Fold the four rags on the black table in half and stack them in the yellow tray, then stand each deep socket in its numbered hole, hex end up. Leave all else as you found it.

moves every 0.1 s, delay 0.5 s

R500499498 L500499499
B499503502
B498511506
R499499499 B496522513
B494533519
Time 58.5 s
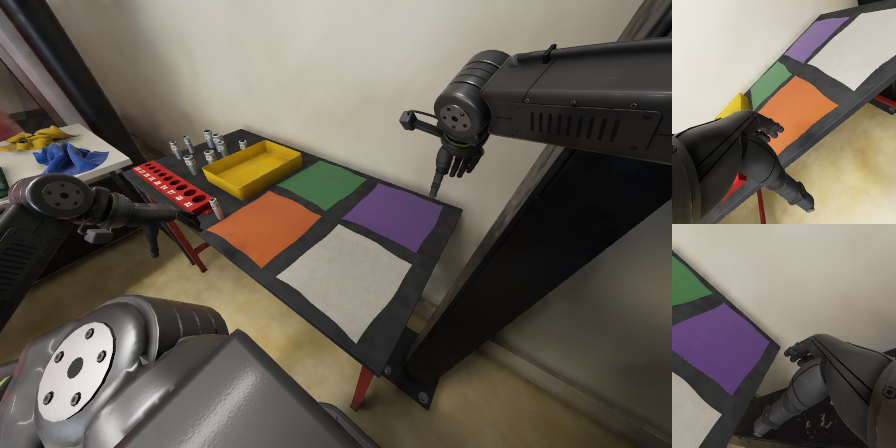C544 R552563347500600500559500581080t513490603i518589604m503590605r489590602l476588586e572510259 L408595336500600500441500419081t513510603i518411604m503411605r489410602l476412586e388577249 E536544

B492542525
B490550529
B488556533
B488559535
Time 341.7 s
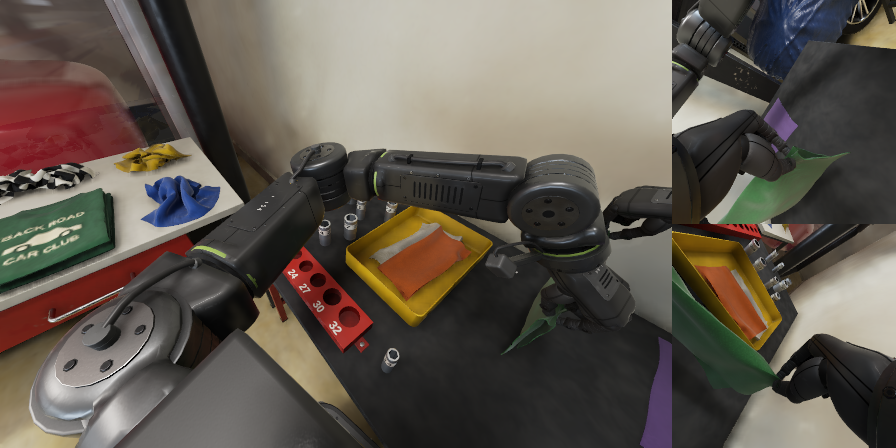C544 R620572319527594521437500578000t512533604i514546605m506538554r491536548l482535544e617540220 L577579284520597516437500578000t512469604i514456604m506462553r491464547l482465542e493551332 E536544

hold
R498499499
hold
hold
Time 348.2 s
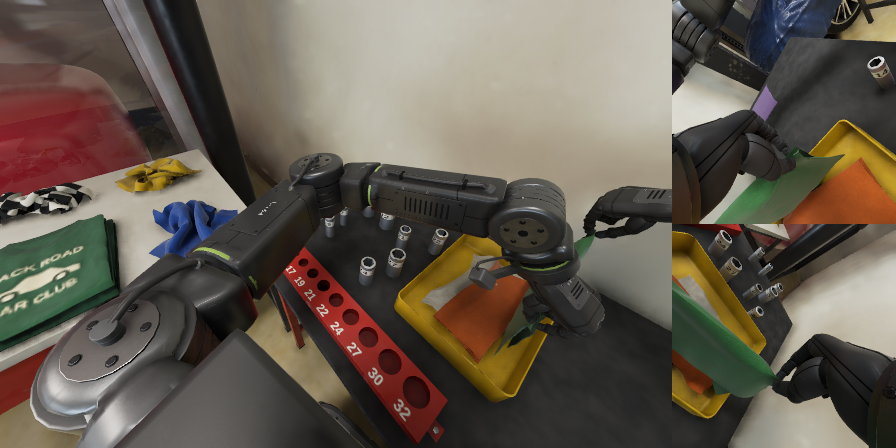C544 R618574322527594521437500578000t512533604i514546605m506538554r491536548l482535544e617542223 L576587286520597516437500578000t512469604i514456604m506462553r491464547l482465542e491556333 E536544

R490514511e496502512 L494507505
R491514510e496502511 L495505504
R493515507e497503510 L495504504
R497516503e499507505 L496503502
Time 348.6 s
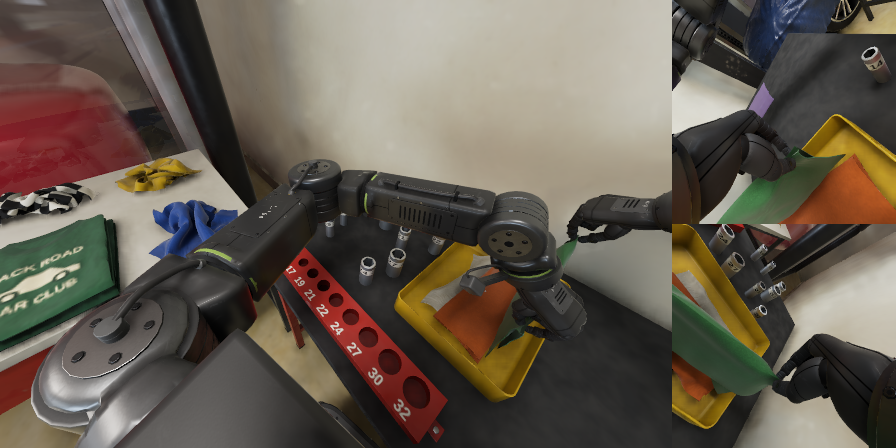C544 R616580324526594522436499577000t512533604i514546605m506538554r491536548l482535544e617545224 L576593287520597517436500577000t512469604i514456604m506462553r491464547l482465542e489559334 E536544

R502517498 L496502502
R505517495 L497502501
R506517493 L497501501
R505515493 L497501501
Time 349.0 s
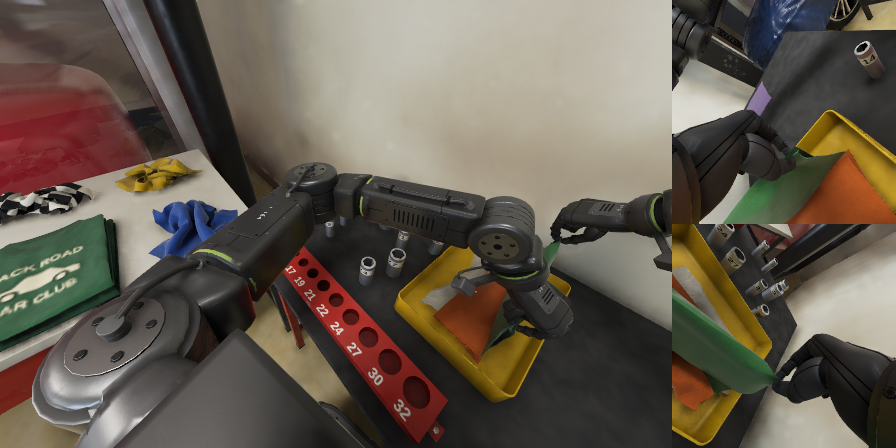C544 R613585328526594522436500577000t512533604i514546605m506538554r491536548l482535544e616546227 L574595288520597517436500577000t512469604i514456604m506462553r491464547l482465542e487561334 E536544

R504513494
R503511495 L497500500
R503508496
hold
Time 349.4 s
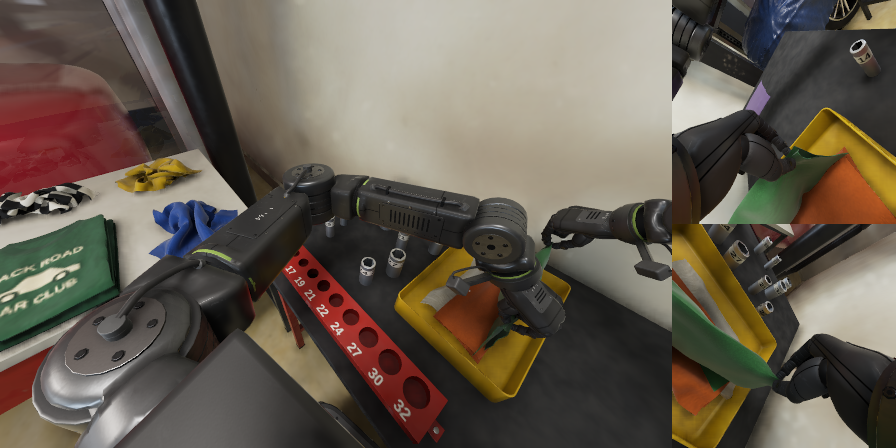C544 R613590328526594522436499577000t512533604i514546605m506538554r491536548l482535544e616548228 L574597289520597517436500577000t512469604i514456604m506462553r491464547l482465542e486562335 E536544

hold
hold
hold
hold
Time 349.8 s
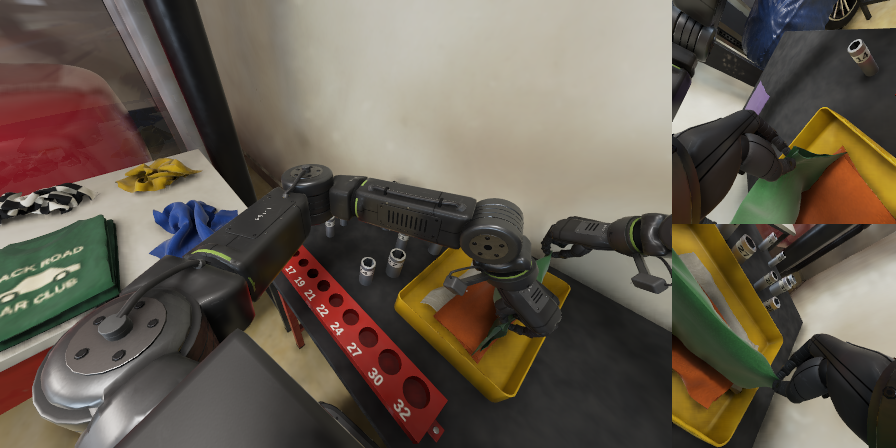C544 R615595326526594522436499577000t512533604i514546605m506538554r491536548l482535544e617551226 L573597290520597517436500577000t512469604i514456604m506462553r491464547l482465542e485562335 E536544

hold
R499499499
L499500500
R498500500 L498501501
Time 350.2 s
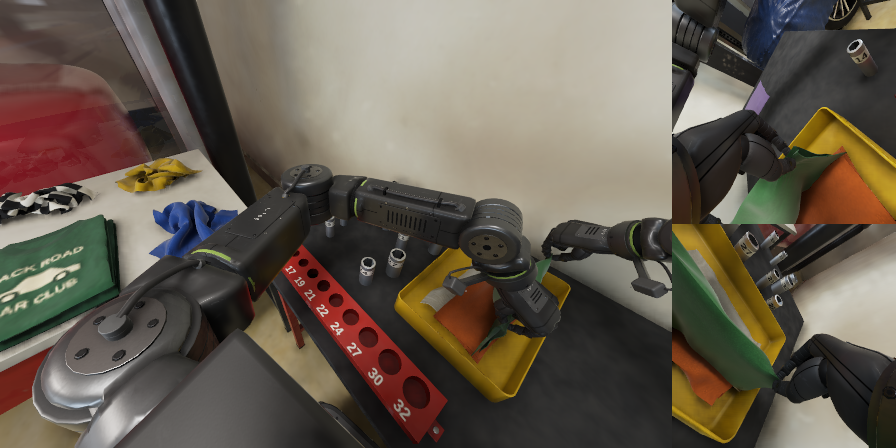C544 R616596326526594522436499577000t512533604i514546605m506538554r491536548l482535544e617552226 L573597290520597517436500577000t512469604i514456604m506462553r491464547l482465542e485562335 E536544

R497502502 L496502503
R495504504499500500500 L494504505
R493506505 L493506507
R492507507 L491508508
R491509508 L490510509
R491510509 L489511510
R491510509 L489512511499500500500
R491510509 L489513512
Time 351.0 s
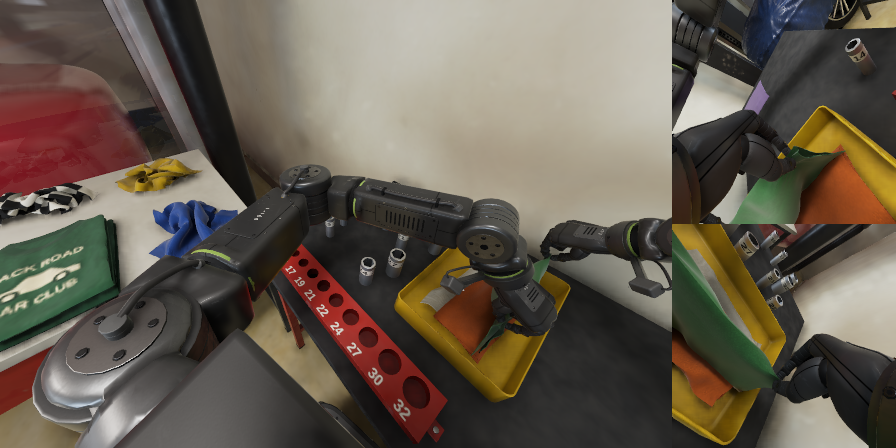C544 R615597326526594522436499577000t512533604i514546605m506538554r491536548l482535544e617552226 L572598290520597517436500577000t512469604i514456604m506462553r491464547l482465542e484562335 E536544

R491511509 L490513511
R491511509 L490514511
R492511508 L490513511
R491510508 L490514511
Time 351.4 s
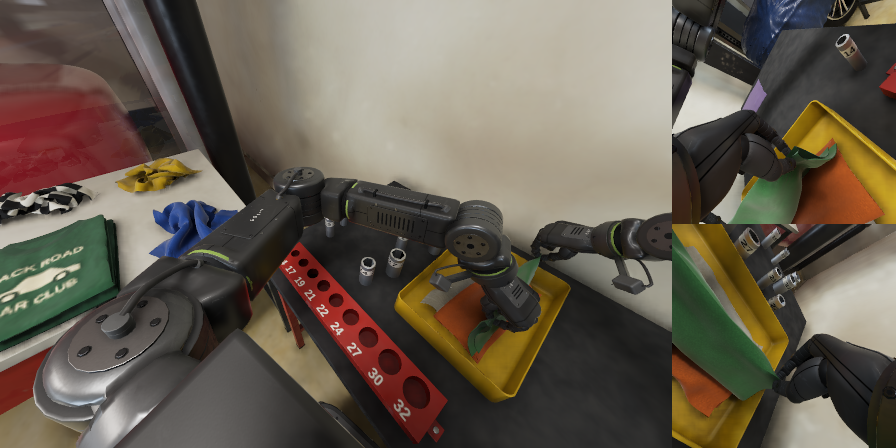C544 R613600329526594521436500577000t512533604i514546605m506538554r491536548l482535544e616553229 L570601293520597517436500577000t512469604i514456604m506462553r491464547l482465542e481564336 E536544

R491511508 L490513511e487504502
R491511509 L490513510
R491511509 L490513510
R492510509 L490513510
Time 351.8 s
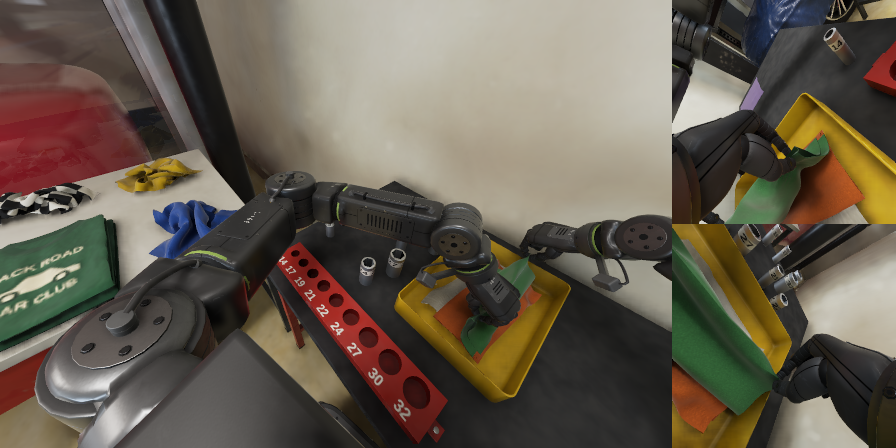C544 R611603332526594521436500577000t512533604i514546605m506538554r491536548l482535544e614555232 L567605297520597516436501577000t512469604i514456604m506462553r491464547l482465542e476567337 E536544

R492510508 L490514511
R492510508 L490514511
R492510507e494503511 L490513511
R492509507 L491512509
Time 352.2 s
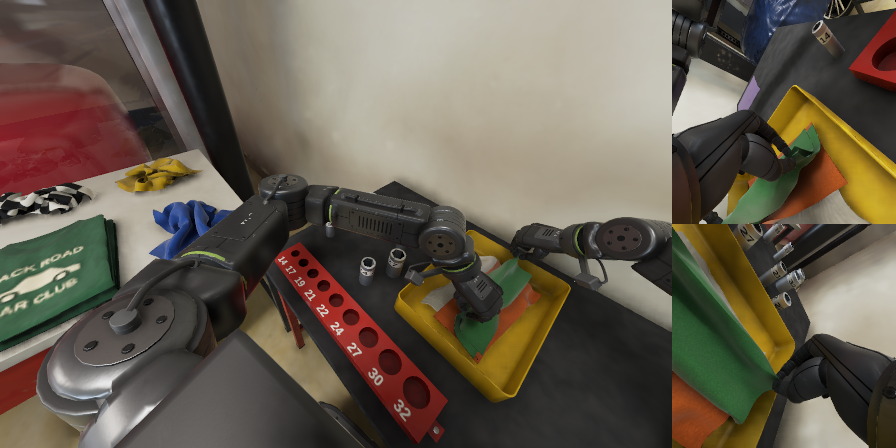C544 R608607335526594521436500577000t512533604i514546605m506538554r491536548l482535544e613556235 L564609300520597516436501577000t512469604i514456604m506462553r491464547l482465542e472569337 E536544

R493508506 L492511508
R495507505 L494509506
R496505504 L495506504
R497503502 L497504502
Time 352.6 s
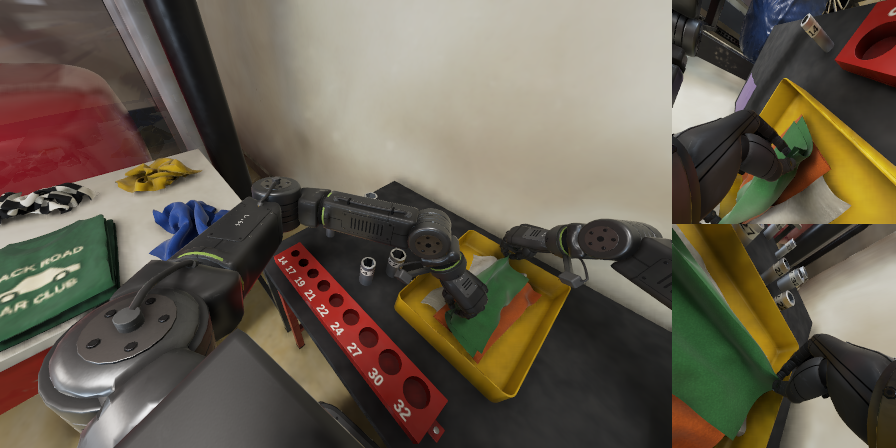C544 R606610337526594521436500577000t512533604i514546605m506538554r491536548l482535544e611558238 L561614304520597516436501577000t512469604i514456604m506462553r491464547l482465542e468571337 E536544

hold
hold
hold
hold
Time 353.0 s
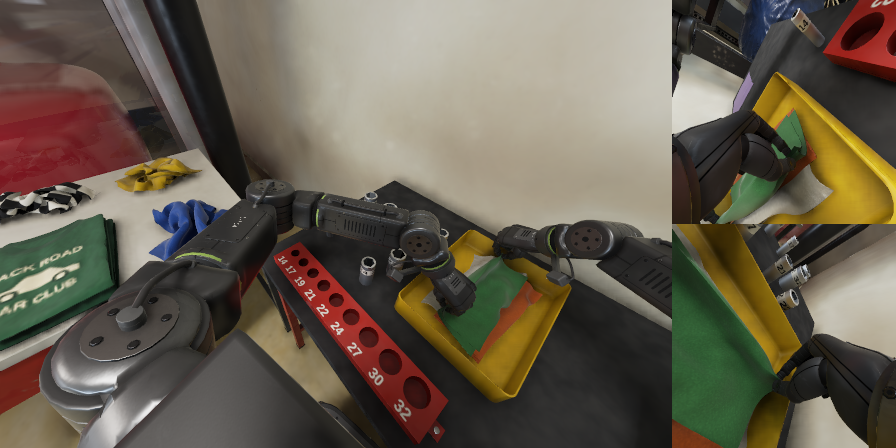C544 R604613340526594521436500577000t512533604i514546605m506538554r491536548l482535544e610559241 L559617307520597516436501577000t512469604i514456604m506462553r491464547l482465542e465572337 E536544

hold
hold
L500499499
hold
